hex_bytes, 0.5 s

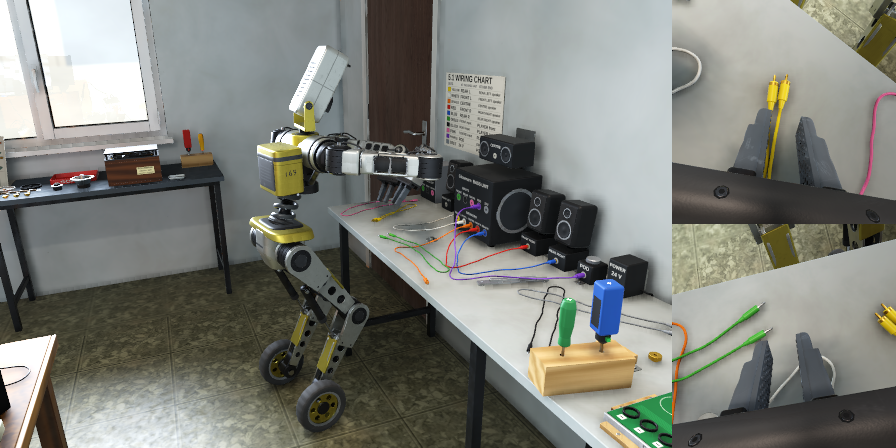R 208 579 1911, -54 82 -19, -33 0 94, 23. L 171 616 2075, -41 82 -41, -71 0 70, 24. Base. Camera 698, -1 33 95, 100 4 0

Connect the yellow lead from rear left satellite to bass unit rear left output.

7F78047FC80B8017F3CB78A581E8EC800800800C90800800800
